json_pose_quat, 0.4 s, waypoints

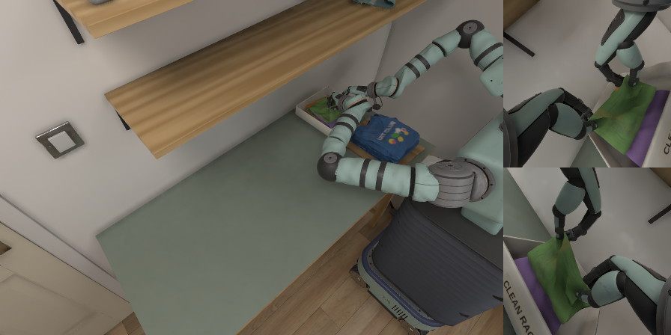R 635 -50 875, 38 6 -92, 87 31 38, 1, tips 14 32 104, 17 46 105, 3 46 104. L 636 48 898, 38 -6 -92, -86 35 -37, 0, tips 14 -35 103, 17 -47 105, 3 -46 104. Base. Camera 63 871 1720, 52 -34 -78, -62 -78 -7
{"right": {"position": [0.635, -0.050, 0.875], "rotation": [0.139, 0.571, 0.797, 0.138], "gripper": 0.001, "thumb": [0.014, 0.032, 0.104], "index": [0.017, 0.046, 0.105], "middle": [0.003, 0.046, 0.104]}, "left": {"position": [0.636, 0.048, 0.898], "rotation": [0.140, -0.552, 0.811, -0.134], "gripper": 0.000, "thumb": [0.014, -0.035, 0.103], "index": [0.017, -0.047, 0.105], "middle": [0.003, -0.046, 0.104]}, "base": [0.000, 0.000, 0.000]}

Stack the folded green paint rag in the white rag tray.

{"right": {"position": [0.654, -0.050, 0.869], "rotation": [0.165, 0.566, 0.793, 0.153], "gripper": 0.000, "thumb": [0.014, 0.043, 0.100], "index": [0.017, 0.039, 0.102], "middle": [0.003, 0.043, 0.104]}, "left": {"position": [0.662, 0.049, 0.893], "rotation": [0.169, -0.547, 0.805, -0.152], "thumb": [0.015, -0.047, 0.098], "index": [0.017, -0.038, 0.101], "middle": [0.004, -0.044, 0.102]}}
